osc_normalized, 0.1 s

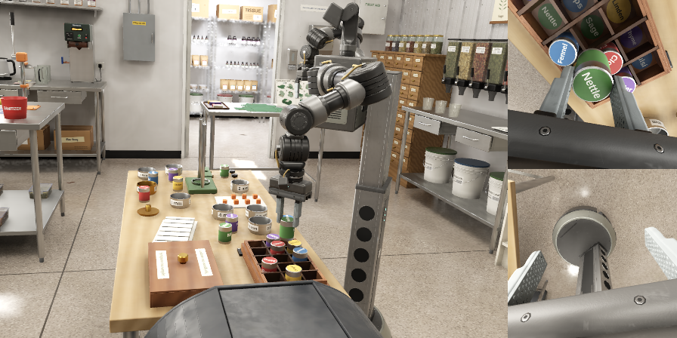R 319 -380 383, 0 0 -100, -48 -88 0, 110. L 13 711 147, 0 -1 -100, 99 -16 0, 40. Base. Camera -357 1881 625, 37 -89 -26, -92 -40 6

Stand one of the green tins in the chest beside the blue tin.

[0.000, 0.000, 0.000, 0.000, 0.000, 0.000, -1.00, -0.117, 0.065, -0.018, 0.000, 0.000, 0.000, 0.41, 0.000, 0.000, 0.000]
